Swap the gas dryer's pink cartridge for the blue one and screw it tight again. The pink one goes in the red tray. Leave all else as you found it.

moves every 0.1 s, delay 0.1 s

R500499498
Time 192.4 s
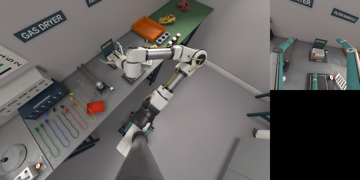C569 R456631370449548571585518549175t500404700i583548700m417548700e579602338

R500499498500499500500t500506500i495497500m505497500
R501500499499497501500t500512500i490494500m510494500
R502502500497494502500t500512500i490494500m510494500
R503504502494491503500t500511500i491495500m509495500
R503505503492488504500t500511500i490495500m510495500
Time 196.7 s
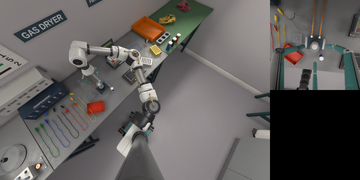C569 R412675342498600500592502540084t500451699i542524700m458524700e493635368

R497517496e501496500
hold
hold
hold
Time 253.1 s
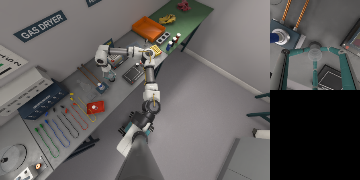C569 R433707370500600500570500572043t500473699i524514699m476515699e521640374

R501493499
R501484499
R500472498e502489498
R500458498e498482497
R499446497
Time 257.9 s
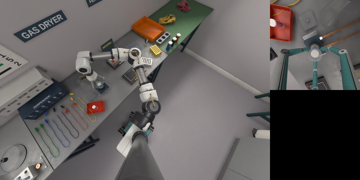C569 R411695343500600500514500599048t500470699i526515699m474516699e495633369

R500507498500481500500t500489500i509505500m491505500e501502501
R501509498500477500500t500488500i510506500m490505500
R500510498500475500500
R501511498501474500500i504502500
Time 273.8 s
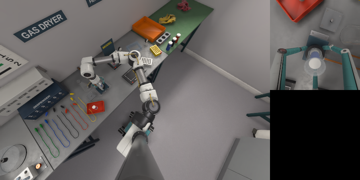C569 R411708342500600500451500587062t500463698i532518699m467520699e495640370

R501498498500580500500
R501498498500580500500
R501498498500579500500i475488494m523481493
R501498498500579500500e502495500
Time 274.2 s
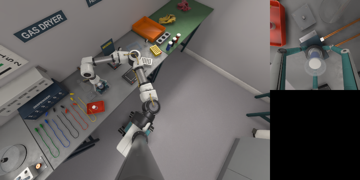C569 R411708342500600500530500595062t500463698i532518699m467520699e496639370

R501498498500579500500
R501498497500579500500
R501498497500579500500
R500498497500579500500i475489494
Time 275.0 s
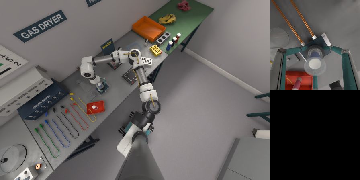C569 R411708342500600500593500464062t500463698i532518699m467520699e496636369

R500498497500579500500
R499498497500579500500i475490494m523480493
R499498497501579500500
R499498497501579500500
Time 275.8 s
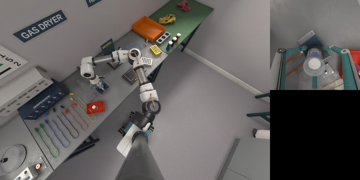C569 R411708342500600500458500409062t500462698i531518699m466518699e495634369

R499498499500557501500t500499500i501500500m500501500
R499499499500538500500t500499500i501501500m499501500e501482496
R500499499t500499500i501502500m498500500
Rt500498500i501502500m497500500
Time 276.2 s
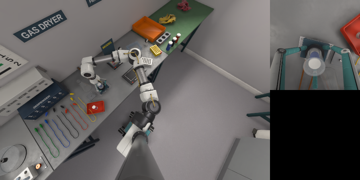C569 R411708342500600500411500455067t500460699i534519699m465520699e496631368

R501499498500504500500t500497500i502502500m497501500
hold
Ri503502500m498502500
Ri503501500
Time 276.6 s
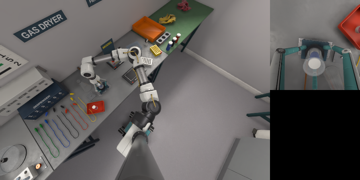C569 R411708342500600500408500460072t500457699i535521699m462521699e496629368

R500498499501498500500t500499501i502501500
R500498499501487500500
R500498499500474500500
R500499498500455500500
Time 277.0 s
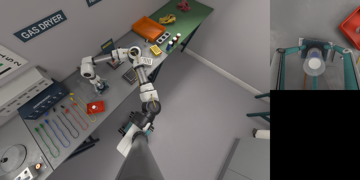C569 R411708342500600500412500452076t500456700i538522699m461522699e496629368

R501499499500440500500
R501499499500429500500
R501498499500424500500
R500499498500422500500e500506501
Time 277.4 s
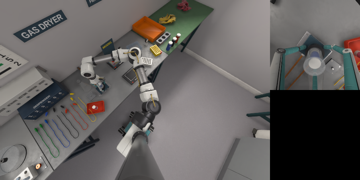C569 R412708342500600500451500413076t500456700i538522699m461522699e496631369

R500499498500421500500
R500499498500421500500
R500499498500421500500
R500499499500421500500
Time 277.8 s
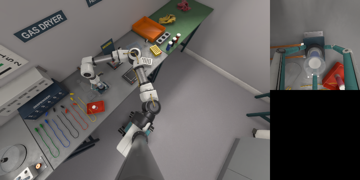C569 R411708342500600500530500404076t500456700i538522699m461522699e496633369

R500499499500421500500
R500498499500421501500e500504501
R501499499500421500500
R501499498500421500500
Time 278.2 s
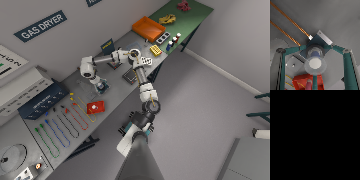C569 R411708342500600500590500456076t500456700i538522699m461522699e496636369

R501499498500421500500
R500499498500421500500
R500499498500421500500
R500499499500421501500e501504501
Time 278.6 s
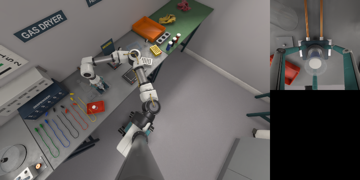C569 R411708342500600500594500535076t500456700i538522699m461522699e496637369

R500499499500421500500
R500499499500421500500
R500498498500421500500
R500499498500421500500
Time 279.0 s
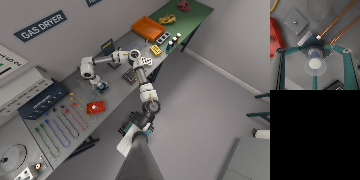C569 R411708342500600500539500592076t500456700i538522699m461522699e496638370

R501499498500421500500
R501498499500421500500e502503501
R500499499500421500500
R500499499500420500500
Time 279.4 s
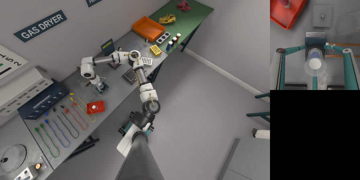C569 R411708342500600500450500587076t500456700i538522699m461522699e496640370

R500499498500422500500t500503500i498499500m503499500
R500499498500431500500t500505500i496498500m504498500
R500498498500443500500t500505500m504498500
R500498498500462499500t500505500i496498500m504498500
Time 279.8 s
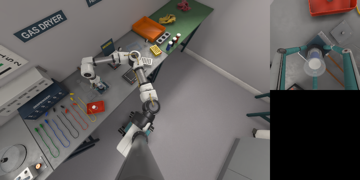C569 R411708342500600500407500537069t500460700i535520699m464521699e496641370

R500499499500480499500t500505500i496498500m501500500
R500499499500502500500t500501500i500499500m501499500
R500499499500521500500t500509498i490493498m512493498e501498500
R500499499500541500500t500518496i479487495m523487495
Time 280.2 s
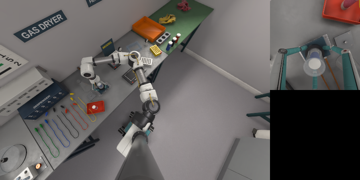C569 R411708342500600500402500520065t500461700i533518699m466520699e495642370

R500499498500556500500t500524494i471485492m529483492
R500499498501566500500m527482492
R500499498501570500500m527481492e502495500
R500499499501572500500
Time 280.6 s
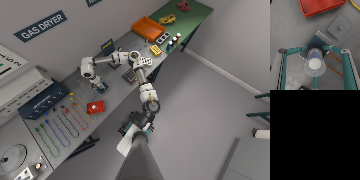C569 R411709342500600500431500572062t500463699i532518699m467520699e495641370

R500498499500573500500
R500499499500573500500
R500499499500573500500
R501499498500573500500e501497500
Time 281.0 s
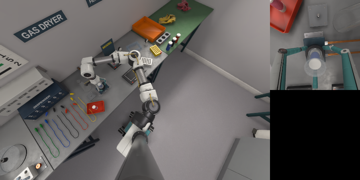C569 R411709342500600500489500599062t500463699i532518699m467520699e495640370

R501499498500574500500i471486492m527480492
R501499498500574500500
R501498498500574500500
R501499498500573500500e502496500
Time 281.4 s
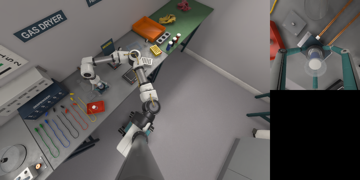C569 R411708342500600500561500580062t500464699i532519699m467520699e496638370

R501499498500573500500
R501499498500573500500t500521495i471486492m526479491
R501499497500573500500
R501498497500573500500
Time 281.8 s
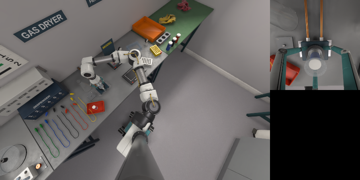C569 R411709342500600500599500517062t500463699i532519699m467520699e496637369

R500498497500573500500
R500498497500573500500
R500499497500572500500
R500498497500564500500
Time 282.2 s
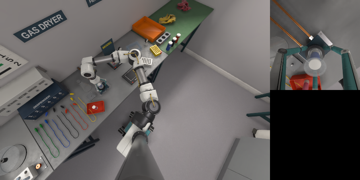C569 R411709342500600500583500445062t500463699i532518699m467520699e496636369

R500498497500553500500
R500498497500535500500e501492500
R499498497500520500500
hold
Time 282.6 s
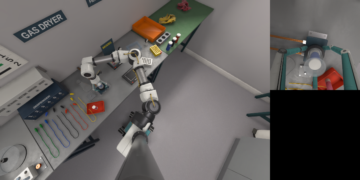C569 R412708342500600500542500409062t500463699i531518699m467519699e496634369

hold
Ri471488492m526480492
hold
hold
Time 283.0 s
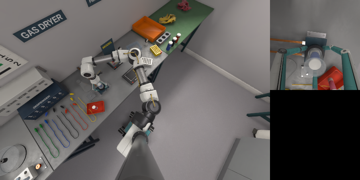C569 R412708342500600500539500408062t500463699i531518699m467519699e496633368

R499498497500506500500
R499498497501513500500
R499498497501522500500
R499498497501530501500
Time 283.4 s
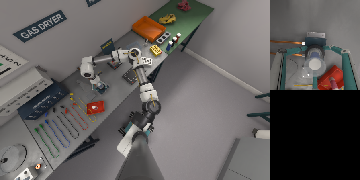C569 R412708342501600500533500405062t500463699i531519699m467519699e496633368

R499498497500535501500
R499498498500537501500
R499498498500533500500
R499498498500528500500
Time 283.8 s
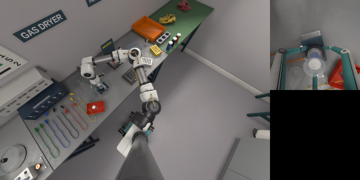C569 R411708342500600500499500400062t500463699i531518699m467519699e496633368

R499498498500519500500
hold
hold
hold
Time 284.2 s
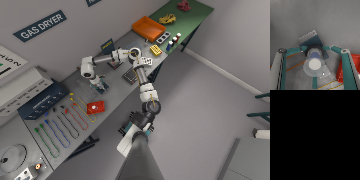C569 R412708342500600500479500402062t500463699i531518699m467519699e496632368

hold
hold
R499498498501506500500
R499498498501513500500
R499498498501522500500
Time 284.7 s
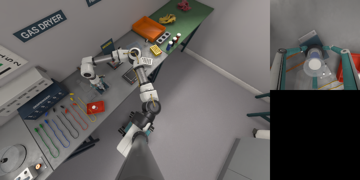C569 R412708342500600500477500403062t500463699i531518699m467519699e496632368

R499498498500530500500
R499498498500535501500
R499498498500537501500e503496500
R500498498501534500500i469489492m524477492
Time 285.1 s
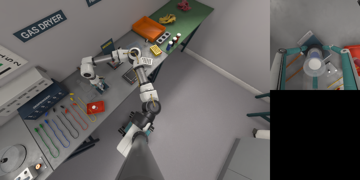C569 R412708342500600500453500412062t500463699i533517699m468520699e496632368

R500498498501529500500
R500498498500520500500
hold
Ri469491492m523477492
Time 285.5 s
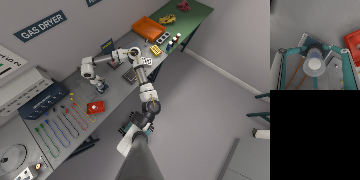C569 R411709342500600500428500430062t500462699i533516699m468520699e496631368

hold
R500498498
Rt500522496i468492492m522476492
Rt500517497i477492494m518484494
Rt500506499i492498499m506494499
R500497498t500499500i501500500m499500500
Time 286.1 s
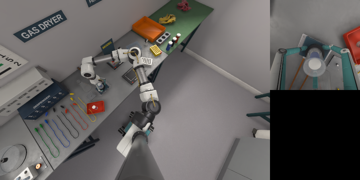C569 R411709342500600500426500433063t500462699i533516699m468520699e496631368

Rt500499500i501501500m499500500
Rt500499500i501502500m498500500
R500496499t500499500i501502500m498501500
R500494499t500495500i505504500m495503500
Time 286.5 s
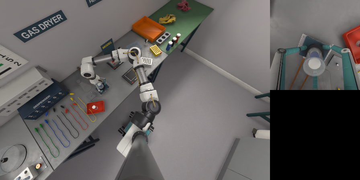C569 R411708342500600500425500434068t500459699i535518699m466521699e496631368

R500486499t500493500i506504500m494503500
R501476499t500496500i504504500m495501500
R501461499
R501449498
